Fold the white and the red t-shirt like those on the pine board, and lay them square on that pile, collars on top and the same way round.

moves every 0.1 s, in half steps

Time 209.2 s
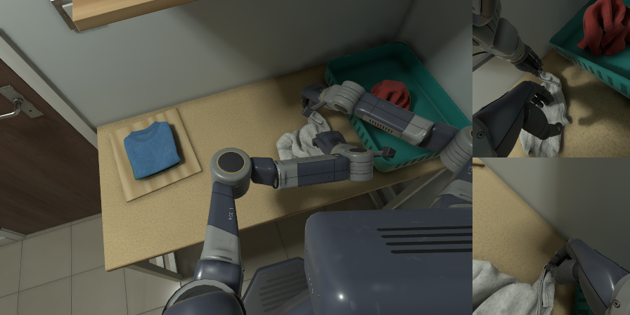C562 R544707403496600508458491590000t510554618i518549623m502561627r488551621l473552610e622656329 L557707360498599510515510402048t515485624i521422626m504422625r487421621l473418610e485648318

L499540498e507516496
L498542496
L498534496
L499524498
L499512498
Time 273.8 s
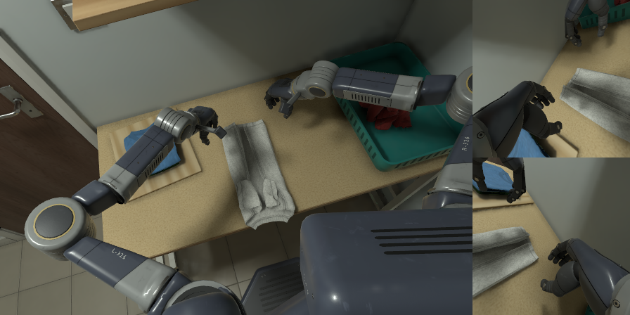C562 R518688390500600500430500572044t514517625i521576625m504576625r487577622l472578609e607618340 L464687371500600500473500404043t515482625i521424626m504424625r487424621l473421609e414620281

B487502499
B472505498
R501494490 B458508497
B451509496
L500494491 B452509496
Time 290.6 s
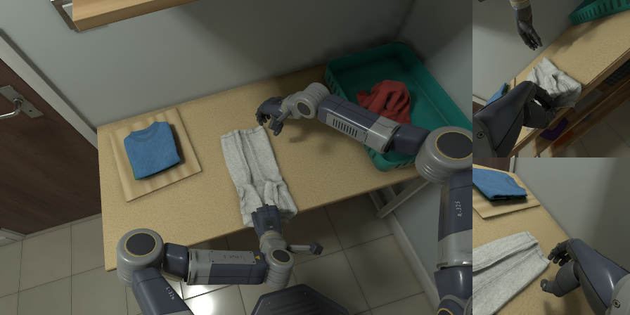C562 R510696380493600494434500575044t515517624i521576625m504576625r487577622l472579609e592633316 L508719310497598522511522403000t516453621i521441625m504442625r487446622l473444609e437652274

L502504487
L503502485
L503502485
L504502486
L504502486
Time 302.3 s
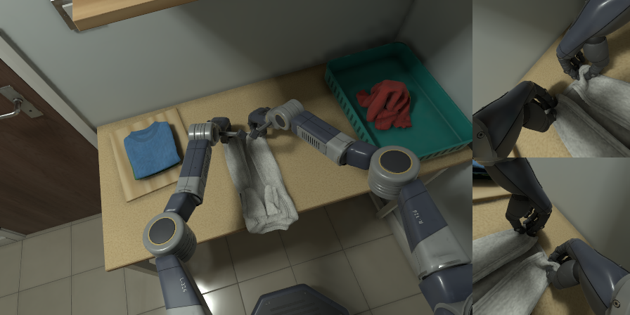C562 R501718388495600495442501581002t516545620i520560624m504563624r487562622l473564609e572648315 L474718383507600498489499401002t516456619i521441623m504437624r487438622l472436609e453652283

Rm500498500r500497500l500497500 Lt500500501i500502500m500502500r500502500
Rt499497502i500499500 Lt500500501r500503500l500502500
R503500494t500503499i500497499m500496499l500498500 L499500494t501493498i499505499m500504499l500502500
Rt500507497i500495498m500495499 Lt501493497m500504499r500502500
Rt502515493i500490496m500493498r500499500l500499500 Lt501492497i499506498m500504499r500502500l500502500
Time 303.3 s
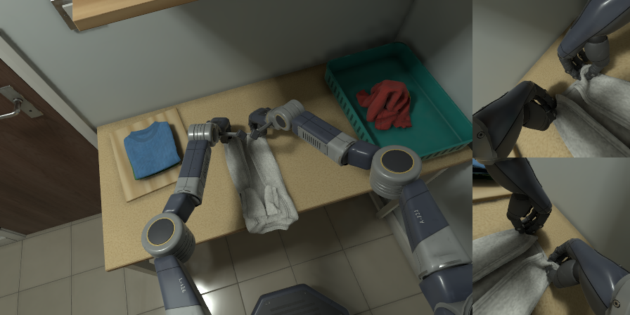C562 R502718388495600495442501581000t517545621i521560624m504560624r487557622l472559609e573648315 L473718383507600498489499401000t516455621i521442624m504442624r487443622l472442609e452652282

Rl500498500 Lt501491497m500503500r500501500l500501500
R502500495t503523488i499483494m500491497r500499500 Li500509497r500501500l500501500
Lr500502500l500502500
Rt502523487i498482493r500499500l500499500 Lt501490496i499510497m500503499
Rt502524487i498481493m501490497r500498500l500499500
hold
Rm501490496l500499500 Lm501503499r500501500l500501500
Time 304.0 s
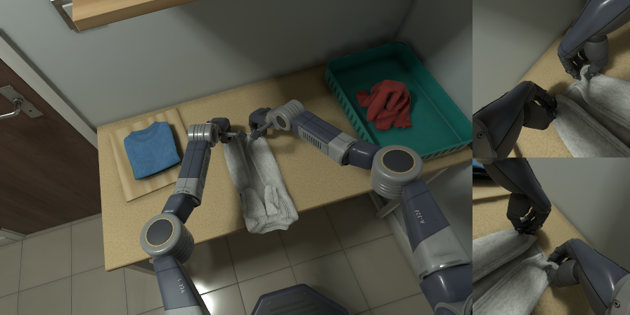C562 R502718388495600495442501581000t517545621i521559625m504558625r487554622l472557609e574648315 L473718383507600498489499401000t516455621i521442625m504443624r487446622l472444609e451652282

Rt503525486i499481492r500499499l500498500
hold
R502500495 L500500496i500510497m500503499
R502494495 L502494495
R502486492503500501500e506486506 L502486492502500499500t501489496
R504474491504500503500i497480492m500491496r500499500 L501474490504500500500i499510496r500501500l500501500e478486494
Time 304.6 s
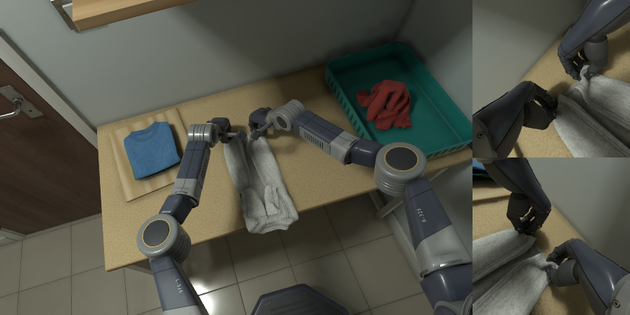C562 R502717387495600496442500581000t517546621i523559625m504556624r487554621l472555609e575646315 L473717382507600499489499401000t516455622i522442625m504444624r487447622l472445609e450652282

R505464488505502504500 L500464488507500501500e473480492
R504458486505502504500t503525486 L504458486506500499500t501489495i499511496m500504499e474482489
R506458485506500503500 L505458484506500499500e471482484
R508462482506500503500 L506462481508500498500e468482483
R507464480507500505500t503526486l500499500 L505466477508500498500t502488495r500501500
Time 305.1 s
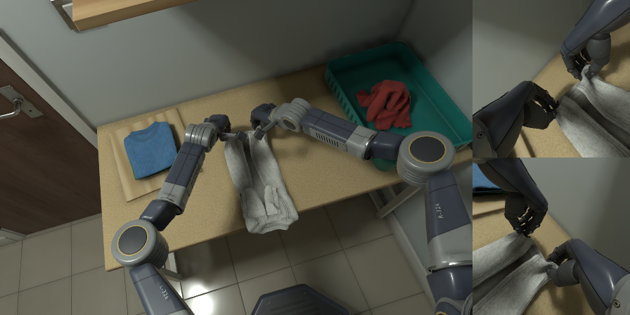C562 R503707384491600501442494582000t517546621i523559626m504555624r487553621l472555609e584638316 L474707379508600505489506401000t516455622i522442625m504445625r487448622l472446609e440646277

R507464476508500507500 L506464474509500500500
R510466472508500507500 L509466470511500499500
R511466469507500505500i497479491m501492496r500499500 L510466467511500499500l500501500
R511466466507500505500i497478491 L509468463511500499500i498512496
R512468464508500507500 L510468460511500499500
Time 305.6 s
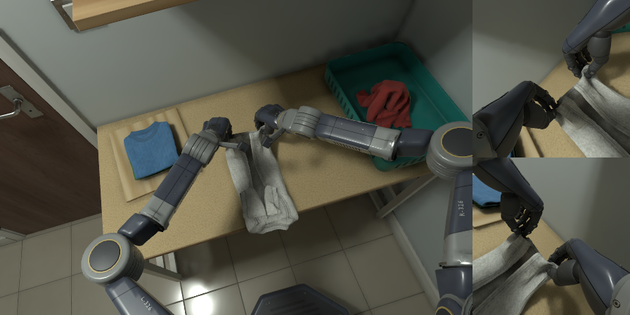C562 R506697376485598510443483581000t516547621i519560626m504555624r487552621l472554609e595628315 L476697370509598516489517402000t515455622i522442626m504445625r487448622l472446609e430641270

R513470461508500507500e532470492 L510470460511500499500e470482473
R514472458508500507500e531474490 L511472458510500497500
R514474458508500507500 L510472456508500498500m500504498
R511478458506500506500 L510476456509500500500
R511482458507500505500 L511482458511500499500
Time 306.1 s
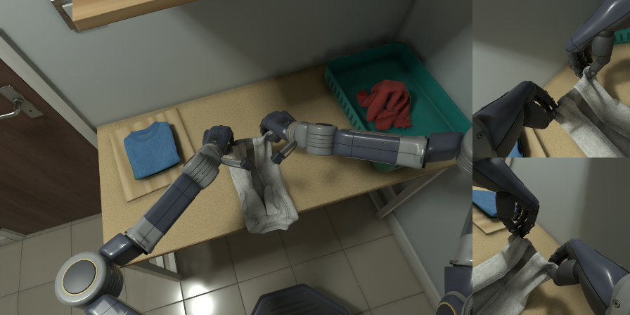C562 R509690366479596517445474579000t516547621i518560626m504555624r487552621l472554609e605623312 L479690359510596526490527404000t515455622i521442626m503445625r487448622l472447609e421639261

R514486458508500507500 L513486457511500499500m501504498
R514490458508500507500 L511488458509500500500
R513492461507500505500e529522491 L511494458509500500500
R513498461507500505500e527526490 L511498458511500499500
R512502459508500507500e530538488 L511502458510500497500
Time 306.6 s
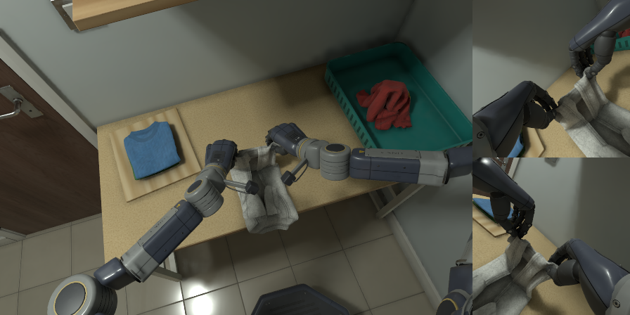C562 R512688355473593525447464577000t516547621i518560626m504555624r487552621l472554609e615630309 L482688348511593535490536407000t515455622i521442626m504445625r487448622l472447609e416646252

R514506458508500507500 L511506458510500497500
R514508458508500507500 L511508458511500499500e493536467
R513512457508500507500 L513512457511500499500
R513514457508500507500 L512514455511500499500
R513516457510500506500e520554478 L512516455511500499500
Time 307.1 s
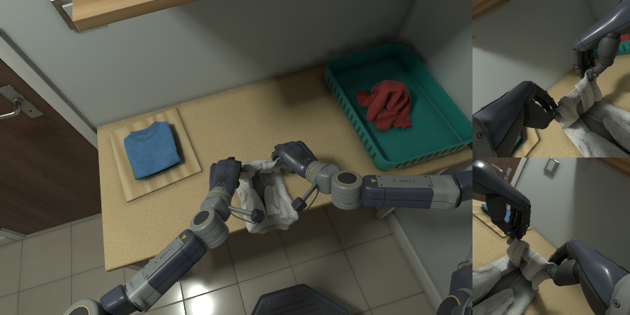C562 R515690344467589533450454573000t516547621i518560626m504555624r487552621l472554609e623644304 L485691337513588545491546412000t515455622i521442626m504445625r487448622l472447609e415658242

R513518457510500506500e521550475 L513518457511500499500
R514520458507500505500e522556470 L511520458511500499500
R514520458507500505500e520558466 L511520458509500500500
R513522461508500507500e520556462 L511522458509500500500
R511522462508500507500e518554458 L510522460511500499500
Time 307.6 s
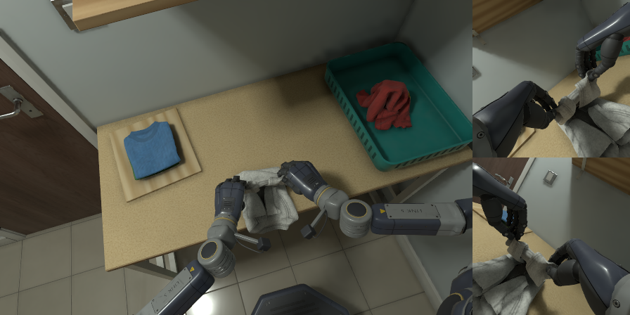C562 R519696333462583540453445569000t516547621i518560626m504555624r487552621l472554609e629660295 L488696325513583554492555417000t515455622i521442626m504445625r487448622l472447609e418674227

R511522462508500507500e516552455 L511522462511500499500
R511524466508498507500e514548451 L510524465511502499500
R511526469507498505500e514542451 L509524466508502498500
R511528469507500505500e512540450 L508528468508500498500
R509530470507500505500e511540449 L507532471509500500500
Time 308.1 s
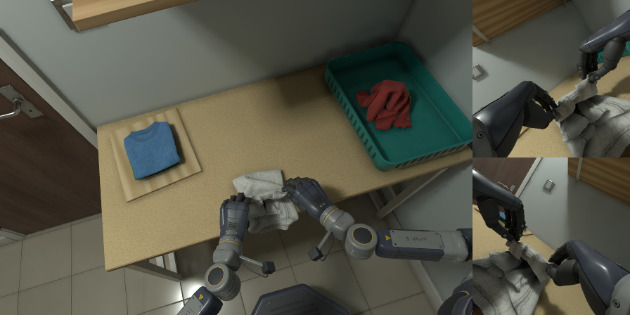C562 R521702325458578546456438565000t516547621i518560626m504555624r487552621l472554609e634673281 L491702317515578561493562422000t515455622i521442626m504445625r487448622l472447609e426685209

R507530476507498505500e509532454 L506532474508502498500
R507528480505498504500e508522461 L506528478506502499500
R506522485504500503500e504516470 L505522484504500500500
R503514489504500503500e503512480 L502514487e514506479
R502508495 L501508493502500499500e501500493
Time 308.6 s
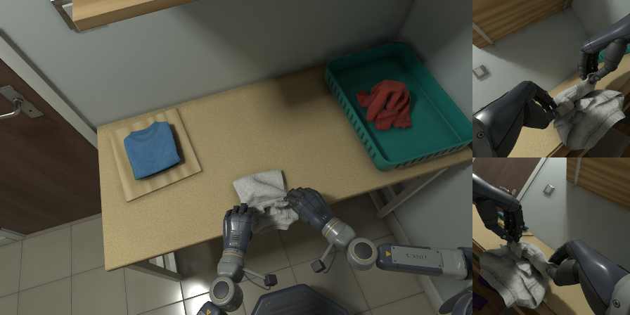C562 R523709320454574549458433561000t516547621i518560626m504555624r487552621l472554609e635680271 L492709312516574565493567426000t515455622i521442626m504445625r487448622l472447609e435690197

hold
hold
hold
L501498497
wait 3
Lt502488495e490494507
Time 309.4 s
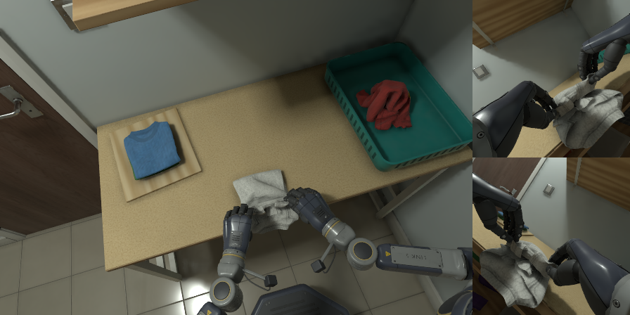C562 R523709320454574549458433561000t516547621i518560626m504555624r487552621l472554609e635680271 L492709312516574565493567426000t515455622i521442626m504445625r487448622l472447609e434690197

R501500497t502518491i502482493m500494497r500501501l500501500 Lt501493498i499509497m500503499r500499500l500499500
Rt500500499i502492497m500500499r500506501l500505500 Lt500504501i500503499m500498500r500494500l500494500e486490512
R503500496499500498500t499488503i502499499m500504501r500508500l500507500 L501500497498500501500t500511502i500499499m500496500r500492500l500495500
Rt498486503i502500499m501505501r500508500 L500500496t500512502i500498499m500495500r500493500l499493500
R502498495t498484503i502503500m501508501r500507500l500507500 L502500495t500513502i500493500m500494501r500493500l500494500
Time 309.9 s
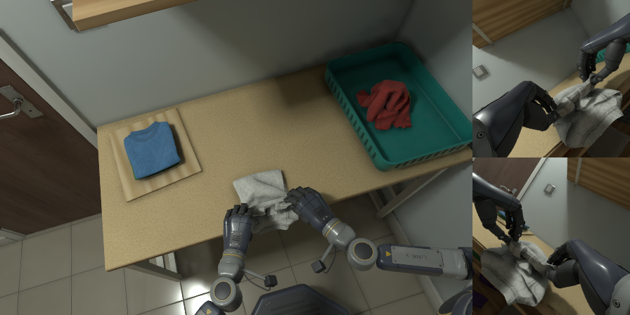C562 R523710320455575549457434561006t515538623i520559625m504558625r487559622l472560609e635679271 L492710312516575565492566425006t515463624i521442625m504441625r487441622l472441609e431688199

R502498492497500499500t499491501m500505500 L501500493498500501500t500507501i500495501l500494500
R502500492t500494500i500505500m500505500r500505500l500506500 L501498493t500506500i500495500m500495500r500494500l500493500
R501500493l500504500 L501498493t500503500i500497500l500495500
R502498492t501496500i499505500m500504500r500505500l500505500 L501498490499500498500t500504500i500495500m500495500r500495500l500494500
R504498491499500498500i500504500m500504500l500504500 L501498490497500499500t500503500
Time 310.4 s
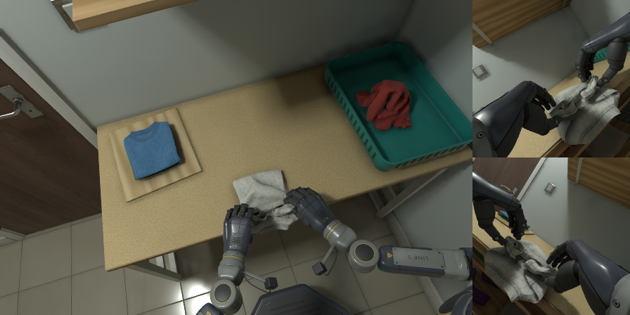C562 R523710318455576548457435562023t515528624i521565625m504566625r487566622l472568609e636679270 L492710310516575564492565425022t515472624i521435625m504435625r487434622l472432609e430687199

R504498491t500495500i500505500m500505500r500505500l501505500 L501500490t500505500i500495500m500495500r500495500l500495500
R503498489496498497500 L502500487496502502500i500497500m500497500r500497500l500497500
R507498483494498494500t500496500i500504500m500504500r500504500l500504500 L503496480492502502500t500505500i500496500m500496500r500496500l500496500
R509496475492500493500t500496500i500504500m500503500r500504500l500504500 L504494475489500501500i500497500m500497500r500497500
R512492471492500493500i500504500m500503500l500504500 L504494470489500501500t500504500i500496500m500496500r500496500l500496500
